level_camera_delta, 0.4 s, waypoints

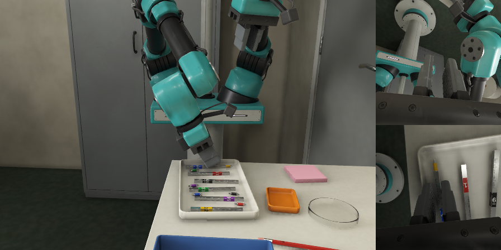R 59 318 756, 49 87 3, 6 0 -100, 13. L 131 38 761, -16 94 30, -94 -6 -33, 19. Camera 347, 0 29 96, 100 0 0

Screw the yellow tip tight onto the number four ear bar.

R494443508 L500500500
